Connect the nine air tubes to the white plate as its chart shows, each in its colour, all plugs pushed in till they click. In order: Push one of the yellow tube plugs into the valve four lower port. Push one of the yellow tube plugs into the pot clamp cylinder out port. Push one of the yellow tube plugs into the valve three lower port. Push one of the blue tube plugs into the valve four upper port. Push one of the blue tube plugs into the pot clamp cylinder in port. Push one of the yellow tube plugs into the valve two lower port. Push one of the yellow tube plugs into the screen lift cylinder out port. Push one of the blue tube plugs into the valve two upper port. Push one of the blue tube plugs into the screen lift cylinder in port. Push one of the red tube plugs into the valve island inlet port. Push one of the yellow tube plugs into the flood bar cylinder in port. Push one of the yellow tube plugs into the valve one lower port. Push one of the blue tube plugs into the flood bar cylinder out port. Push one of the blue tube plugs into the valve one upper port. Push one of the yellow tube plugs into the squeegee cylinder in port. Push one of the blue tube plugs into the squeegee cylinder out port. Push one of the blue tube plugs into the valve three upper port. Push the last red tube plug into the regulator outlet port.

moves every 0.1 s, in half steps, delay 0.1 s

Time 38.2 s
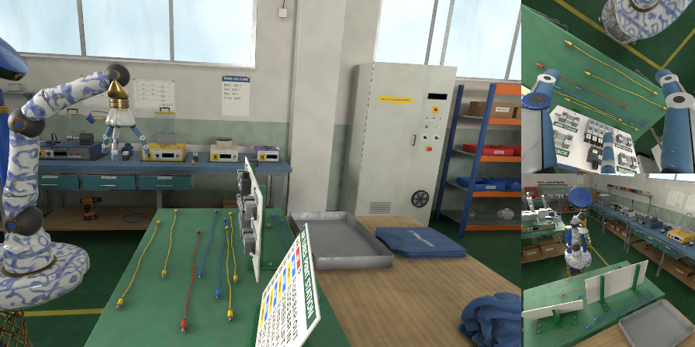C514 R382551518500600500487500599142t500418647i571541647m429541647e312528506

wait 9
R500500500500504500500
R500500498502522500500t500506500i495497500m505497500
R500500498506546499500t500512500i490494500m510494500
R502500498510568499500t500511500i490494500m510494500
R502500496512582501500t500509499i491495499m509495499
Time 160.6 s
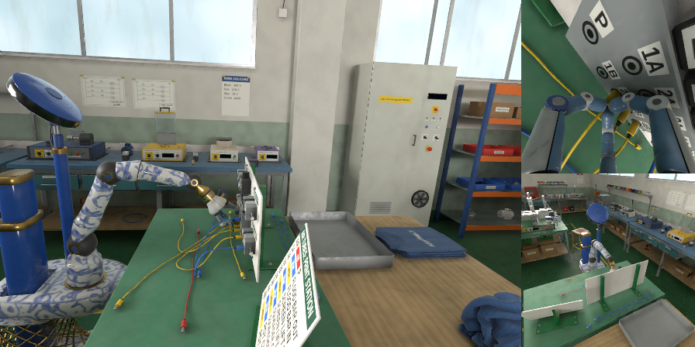C514 R474636577570572505542465416006t500489632i509505630m490506632e352580555

R492500499t500496500i503502500m497502500
Rt500493500i506504501m494504500
Rt500494501i506503502
Rt500495501i505503502
hold
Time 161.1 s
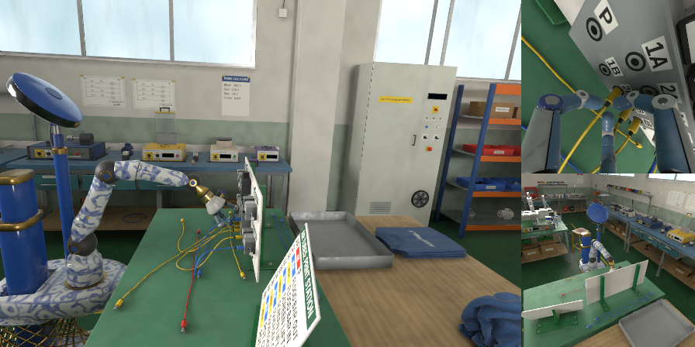C514 R473636577570572505542465416020t500481632i515509631m484509632e350579555

R496496498
R479478496502506504500
R458458489507514507500i501500500
R439456461510528515500
R425470426513542523500
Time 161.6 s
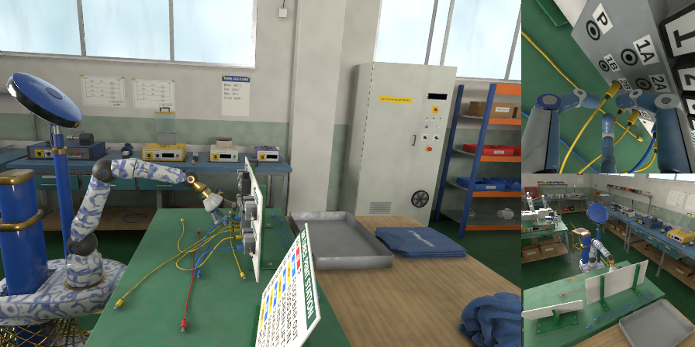C514 R468632576568573503539468414025t500479632i517510632m482510632e346578555

R424490404515548524500
R427508394513548523500
R431518391510550521500
R431518389508552519500
R431518389504550518500
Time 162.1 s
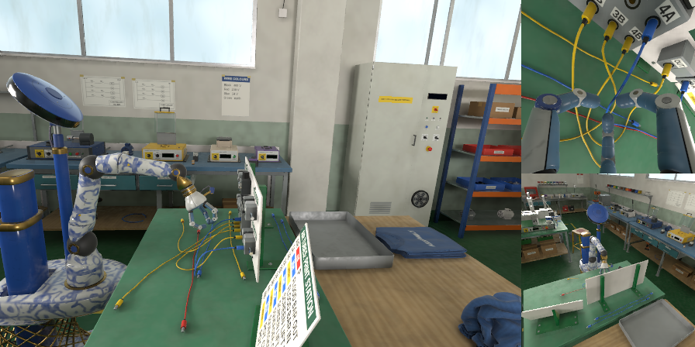C514 R449630551551585488505483402026t500479633i518510632m482510632e335574554

R431518389502550516500
R433518389500552514500
R433518389497554512500
R433520389497552510500
R431520389495552509500
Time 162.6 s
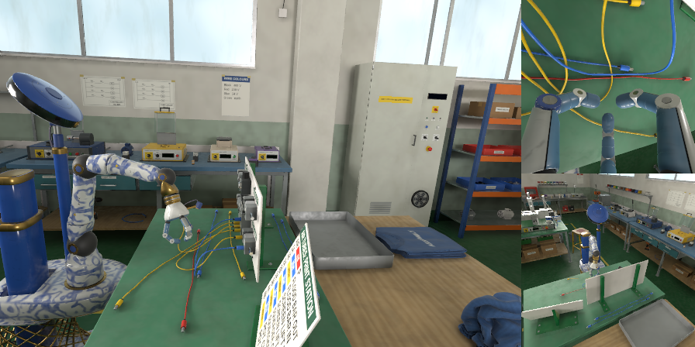C514 R430635522531591471462484409026t500479633i518510632m482510632e330574552

R431520387491554507500
R433518389488552503500
R433520391486552502500
R433520391484550502500
R435526393482548500500
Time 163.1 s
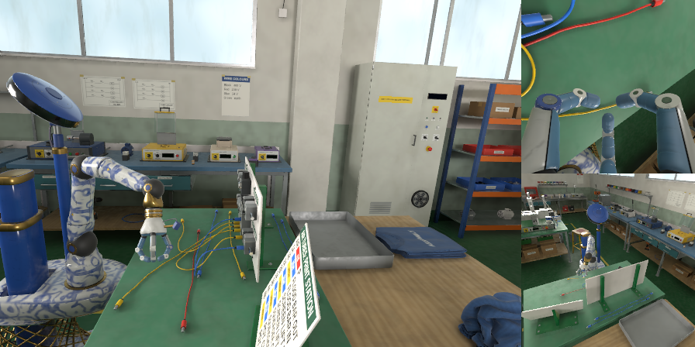C514 R412640492510589455425477438026t500479632i518510632m482510632e330574550

R442530402482544498500
R459538428486532500500
R479542454490520499500
R491532477494510499500e512504484
R497518488
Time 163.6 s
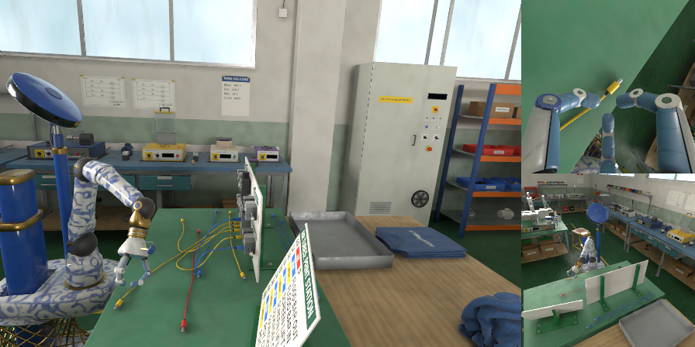C514 R399649470493583444409472469026t500479632i518510632m482510632e336575546

R497508494498502500500
hold
hold
hold
R497516488500490500500
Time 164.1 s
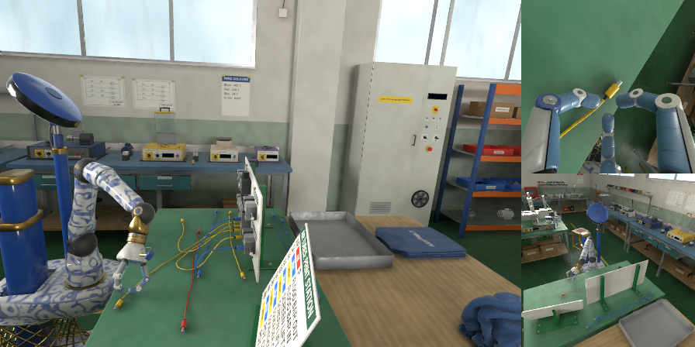C514 R398652468492582443409471471026t500479632i518510632m482510632e336575544

R495530478500484500500t500501500
R494534481500486500500i499500500
R497528490500492500500
R500516498
hold
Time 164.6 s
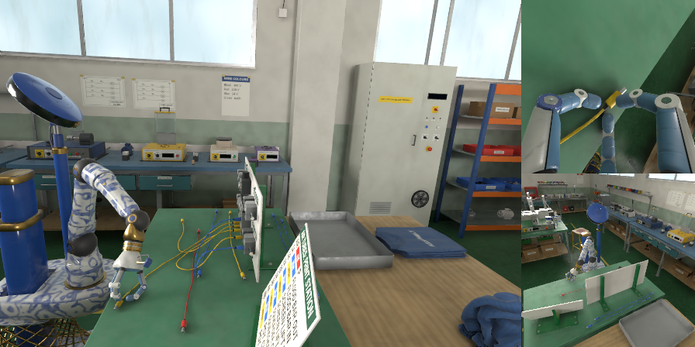C514 R398657465498582443411472463024t500481632i517510632m483510632e336575543

Rm500499501
Rt500498502
R498510498t500501501i498499500m501498501
Rt500504501i496498500m503497500
hold
Rt500504500i496497500m504496500
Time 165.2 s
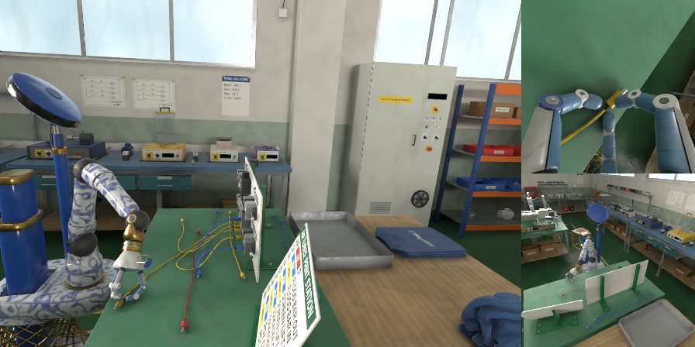C514 R398658465498582443411473463019t500483632i515509632m485510632e336575543

Rt500504500i496497500
Ri500500501m503497500
Rt500504501i500501500m504497500
Rt500504500m504497500
Rt500504501
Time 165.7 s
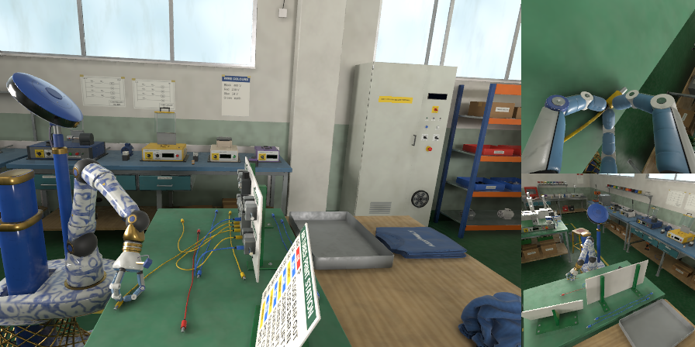C514 R398658465498582443412472463010t500489632i514508632m490507632e336575543

Rt500499500i500501501m500499500
Rt500502498i496498498m503497497
Rt500503498i495497498m505496497
Rm505496497
hold
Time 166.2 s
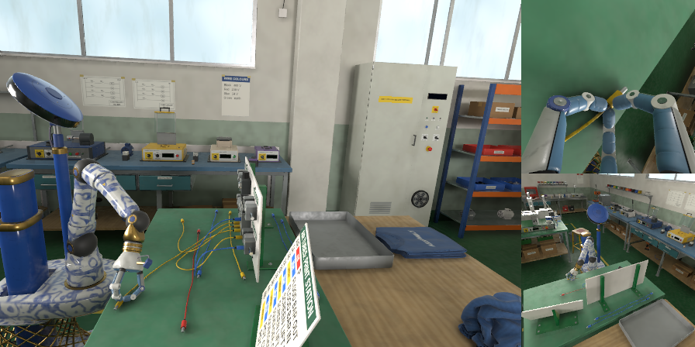C514 R397658465497582443412471463009t500490632i514507631m491506633e337575543

hold
R504488504502496500500
R516468514502488502500
R539448538504470504500i497499499
R561438559507454505500i499500500
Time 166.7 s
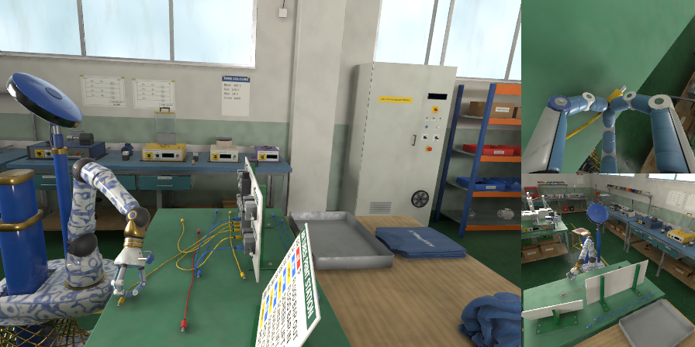C514 R400653467501583444415471457005t500490633i511506630m492506633e335575544

R573434570507446505500
R575434572505444505500i499500500
R577432574502442502500
R577432576500440500500
R577434576496442500500
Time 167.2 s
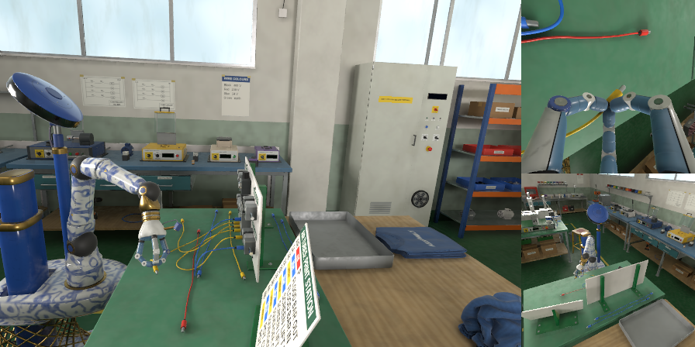C514 R420636486524585453448470420005t500490633i510506630m492506633e331574548

R577434576494442499500
R577434574490442497500
R575434572487444495500
R577434574485444494500
R577434574481444492500
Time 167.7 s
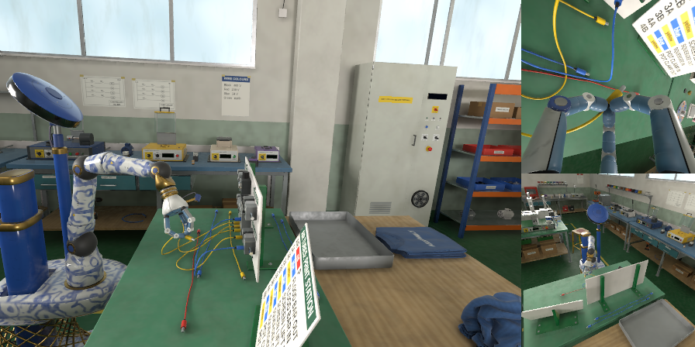C514 R441618507547581464494463407005t500490633i510506630m492506633e332574550

R577434576479446490500
R577436574477448489500
R576442568475452489500
R573452558477460489500
R565472539483472492500
